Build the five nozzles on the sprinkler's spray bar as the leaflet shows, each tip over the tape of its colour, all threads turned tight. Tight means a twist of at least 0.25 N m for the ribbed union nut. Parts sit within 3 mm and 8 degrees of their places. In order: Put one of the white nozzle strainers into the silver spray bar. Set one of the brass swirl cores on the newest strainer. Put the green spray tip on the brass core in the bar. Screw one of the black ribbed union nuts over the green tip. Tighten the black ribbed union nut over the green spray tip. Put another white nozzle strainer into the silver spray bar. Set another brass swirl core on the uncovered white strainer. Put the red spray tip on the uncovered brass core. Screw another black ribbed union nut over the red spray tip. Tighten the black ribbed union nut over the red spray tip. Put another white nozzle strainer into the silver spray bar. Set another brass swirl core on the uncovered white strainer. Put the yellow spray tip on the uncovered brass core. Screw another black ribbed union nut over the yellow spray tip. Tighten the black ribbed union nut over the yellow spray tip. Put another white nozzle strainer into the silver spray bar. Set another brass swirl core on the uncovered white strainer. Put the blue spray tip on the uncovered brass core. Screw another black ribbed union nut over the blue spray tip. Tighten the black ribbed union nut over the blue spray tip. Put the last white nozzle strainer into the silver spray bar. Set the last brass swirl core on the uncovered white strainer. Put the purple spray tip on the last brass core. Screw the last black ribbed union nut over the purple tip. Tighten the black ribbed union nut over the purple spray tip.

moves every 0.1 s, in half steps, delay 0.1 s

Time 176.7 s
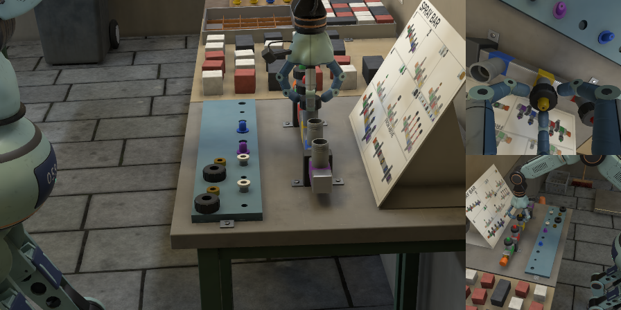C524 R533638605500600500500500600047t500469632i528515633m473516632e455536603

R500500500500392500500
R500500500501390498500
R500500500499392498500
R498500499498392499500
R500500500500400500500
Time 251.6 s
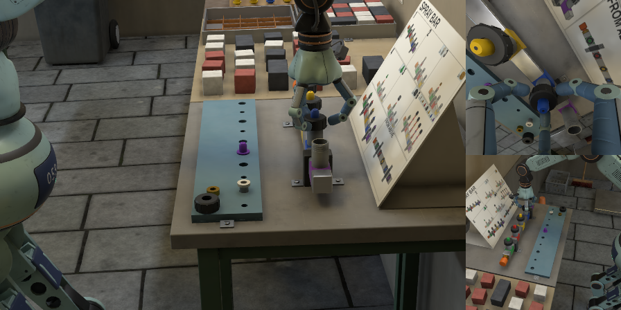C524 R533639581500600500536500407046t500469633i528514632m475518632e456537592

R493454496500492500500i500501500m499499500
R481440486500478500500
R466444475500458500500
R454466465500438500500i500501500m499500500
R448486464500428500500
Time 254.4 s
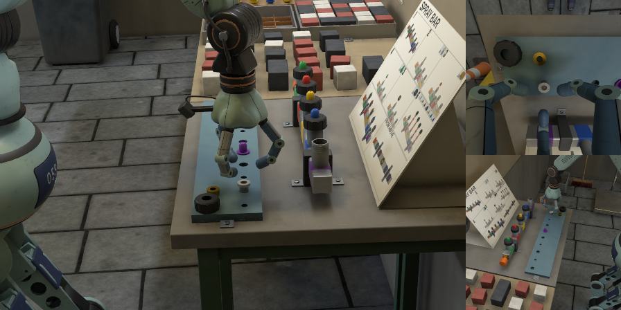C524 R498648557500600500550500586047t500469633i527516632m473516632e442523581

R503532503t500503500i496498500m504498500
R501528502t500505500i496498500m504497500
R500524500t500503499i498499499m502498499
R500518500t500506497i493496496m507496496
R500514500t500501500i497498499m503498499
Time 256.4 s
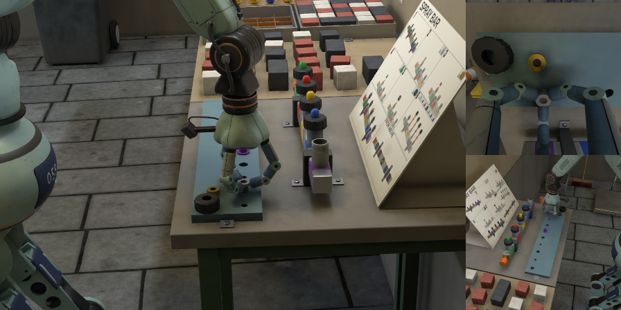C524 R498657557500600500550500586018t500483632i515508631m485509632e447528580

R500462500i494497497
R500438500500502500500
R504418501501504502500
R512410501501508502500
R523408501500510500500
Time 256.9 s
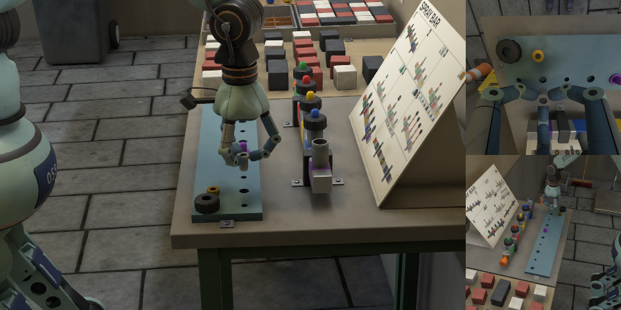C524 R499642557499600500552500585018t500483632i515508631m485509632e441522582

R540416499500512500500
R560426501500514500500
R579450501500514500500
R591474502502514501500
R592494500502512501500
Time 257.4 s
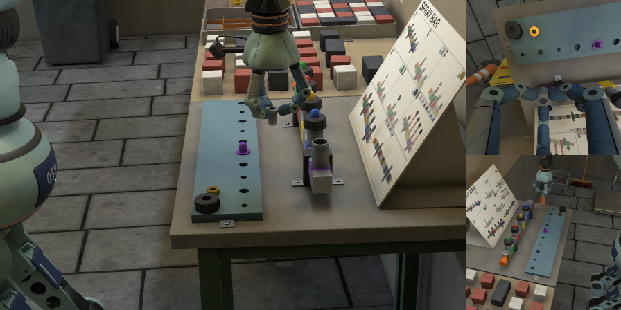C524 R514623557500600500563500578018t500483632i515508631m485509632e440521584

R585502500500510500500
R565508500
R542510500m505496497
R521508500
hold
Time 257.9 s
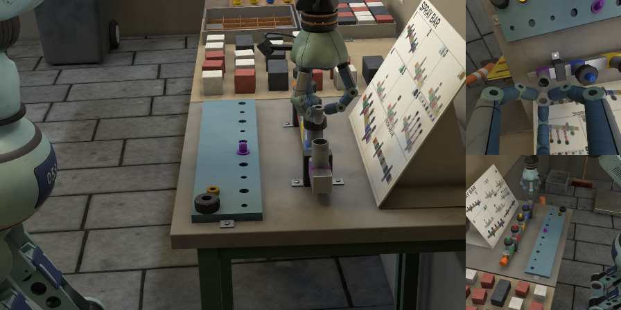C524 R532624557499600500567501574018t500483632i515508631m485508632e453535582

hold
hold
hold
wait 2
R500520500
R500540500
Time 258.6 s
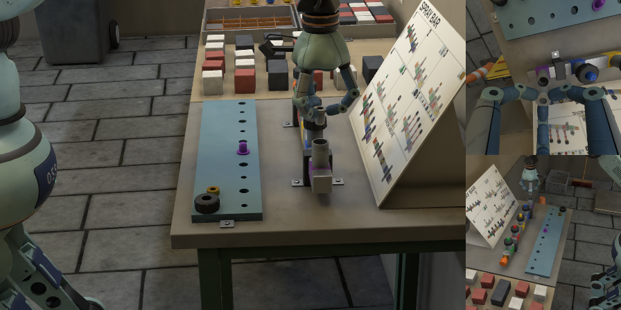C524 R532624557499600500567500574018t500483632i515508631m485508632e453536582

R500546500
R500542500501502498500
R499534502
R499524502498500499500
R500516500
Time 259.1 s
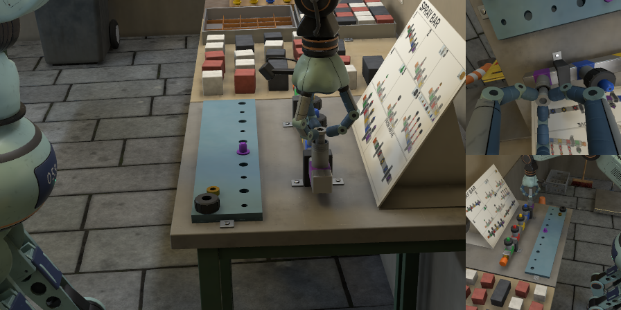C524 R532635557500600501568500574018t500483632i515508631m485508632e455539581

R500510500
hold
R500502500
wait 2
Rt500503498i496498498m505497497
Rt500501499i499499499m502499499
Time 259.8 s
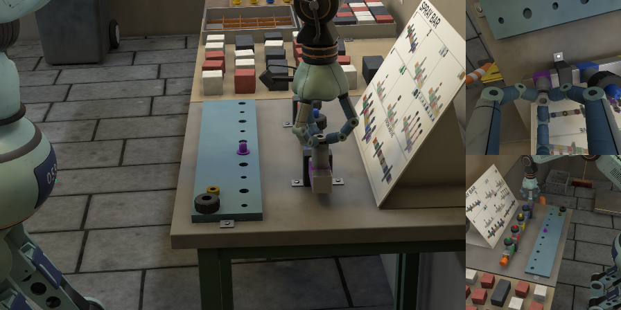C524 R532637557500600500567500574018t500483632i515508631m485508632e456540581

Rt500499500i501500500m499501500
Rt500497500i503502500m497502500
Rt500495500i504503500m496502500
Ri503502500
hold
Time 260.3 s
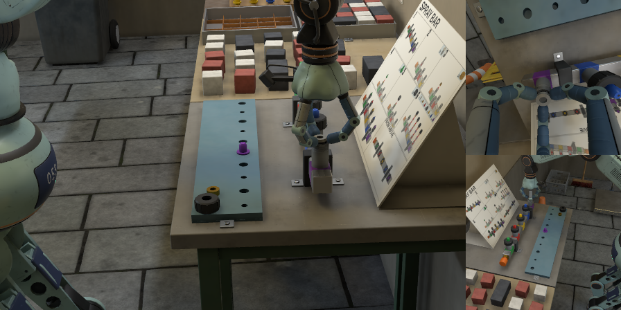C524 R532637557500600500567500574025t500479632i517510632m482510632e456540581

Ri501501500m498501500
R500496500t500499501i501501501
R500480500i501501501m499501501
R494462500
R463454497500502500500
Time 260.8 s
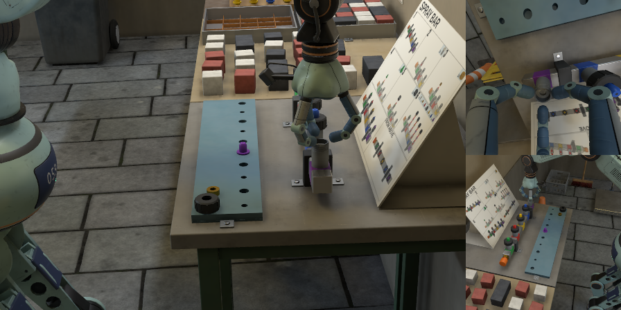C524 R532636557500600500567500574031t500476633i520512632m479511632e456539581

R432458497500504500500i501500500m500501500
R409472496502508501500
R399490495502512501500
R395504494499514502500
R397514495499514502500
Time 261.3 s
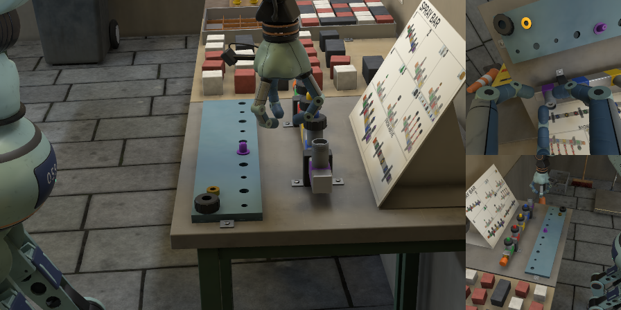C524 R514627557501600500571499570032t500476633i521512633m479512633e442522583

R403528496499514502500
R410544494501514502500
R430562496501512502500
R451572496500510500500
R471566498
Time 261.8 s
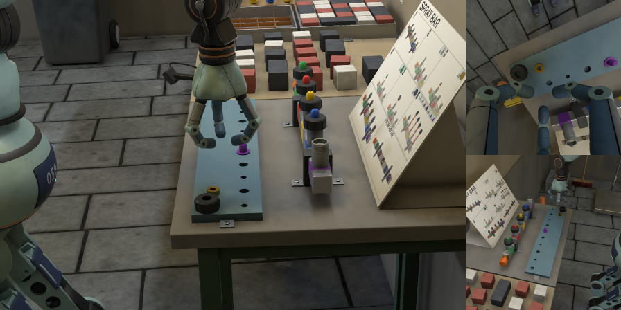C524 R489637555500600500580500560032t500476633i521512633m479512633e432514583

R490546499
R498526501499500502500
hold
hold
hold
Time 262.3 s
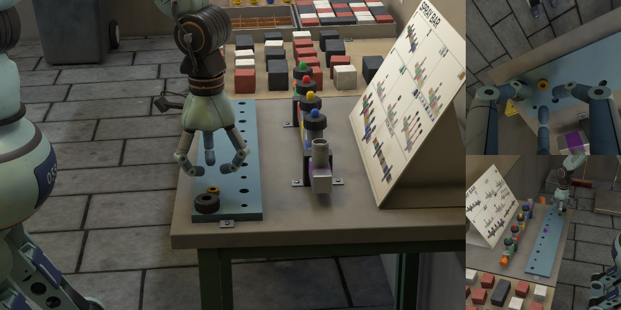C524 R485648555500600500581500558032t500476633i521512633m479512633e436518581

hold
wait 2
R500518500
R500536500
R501540498
R500536500
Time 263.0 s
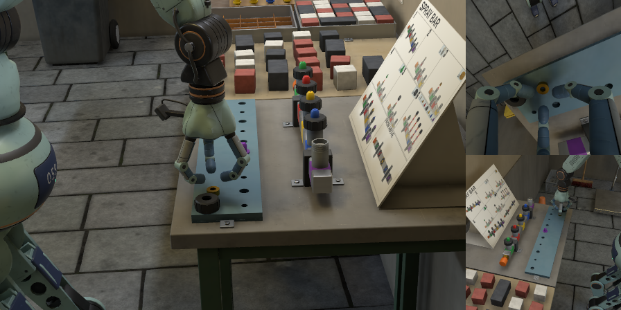C524 R485653555500600500581500558032t500476633i521512633m479512633e438520580

R500530500
R500524500
R500516500
R500510500
R500506500
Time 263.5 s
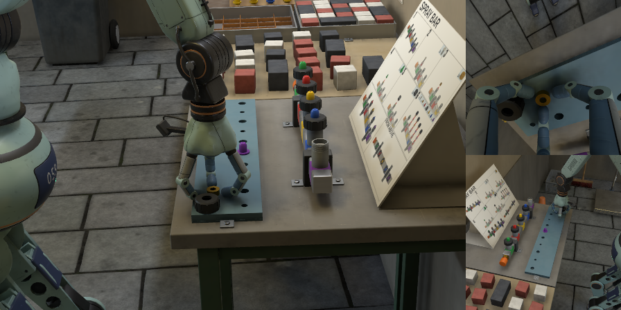C524 R485659555500600500581500558032t500476633i521512633m479512633e442524578

hold
hold
Rt500505500i496498500m504498500
hold
Rm504498500
R500502500t500503501i496498501m503498501
